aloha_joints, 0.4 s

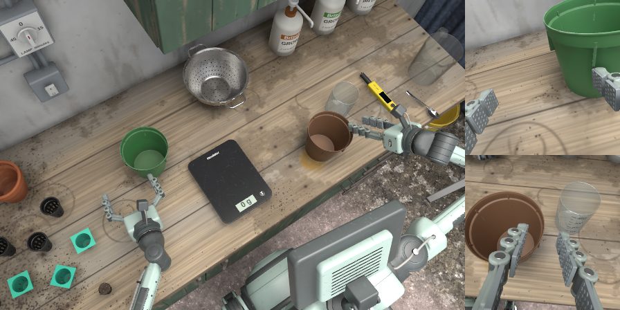R joints 97 91 -41 135 -82 94 52, 408 -332 160, 73 3 -68, -6 -99 -12, 40. L joints -25 112 25 128 -148 38 85, 629 287 66, 93 -10 -34, -11 -99 0, 116. Torso joints 253. Camera 210 298 1116, 30 -27 -92, -55 -83 6
[-0.431, 1.959, 0.444, 2.229, -2.583, 0.669, 1.488, 1.00, 1.687, 1.595, -0.715, 2.365, -1.430, 1.639, 0.915, 0.35, 0.253]

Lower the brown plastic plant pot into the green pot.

[-0.431, 1.946, 0.462, 2.296, -2.607, 0.723, 1.512, 1.00, 1.668, 1.582, -0.730, 2.349, -1.435, 1.635, 0.905, 0.35, 0.253]
